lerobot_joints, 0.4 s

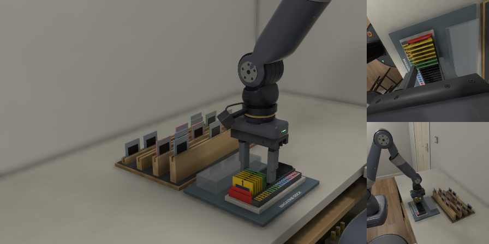R joints -5 38 107 0 35 -93, 427 32 61, 0 0 -100, 99 15 0, 56. Torso joints 540. Base. Camera -107 641 458, 75 -58 -33, -62 -78 -3
{"j1.pos": -4.9, "j2.pos": 38.4, "j3.pos": 107.0, "j4.pos": -0.1, "j5.pos": 34.7, "j6.pos": -93.4, "grip.pos": 50, "t1.pos": 539.5, "forward.pos": 0.0, "left.pos": 0.0, "turn_left.pos": 0.0}

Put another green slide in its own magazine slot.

{"j1.pos": -3.7, "j2.pos": 33.0, "j3.pos": 103.6, "j4.pos": 0.8, "j5.pos": 42.7, "j6.pos": -90.8, "grip.pos": 50, "t1.pos": 539.6, "forward.pos": -0.1, "left.pos": 0.0, "turn_left.pos": 0.0}
